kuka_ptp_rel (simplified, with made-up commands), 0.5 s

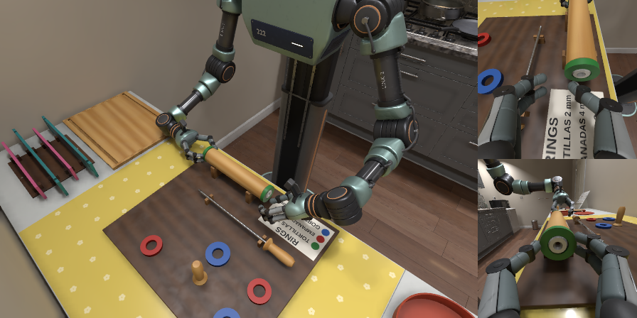R joints 2 9 69 99 -93 -20, 399 -77 72, 1 100 0, 100 -1 0, 50, tips 0 -33 145, 12 33 146, -12 34 146. L joints -2 31 93 81 -83 -1, 437 230 80, 11 -77 -63, -99 -5 -11, 32, tips 0 25 145, 12 -24 146, -12 -24 146. Torso joints 823. Base. Camera 843 485 767, -51 -47 -72, -67 74 -1

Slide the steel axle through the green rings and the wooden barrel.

R: GRIP(35.3)
R: SET_thumb({thumb_x 0.0, thumb_y -0.2, thumb_z 1.0})
L: PTP_REL {A1 3.80, A2 -8.61, A3 10.46, A4 -30.16, A5 -8.19, A6 10.53}
L: GRIP(23.9)
L: SET_thumb({thumb_x 0.0, thumb_y -4.9, thumb_z 0.7})
L: SET_index({index_x 0.0, index_y 5.0, index_z 0.6})
L: SET_middle({middle_x 0.0, middle_y 4.5, middle_z 0.7})
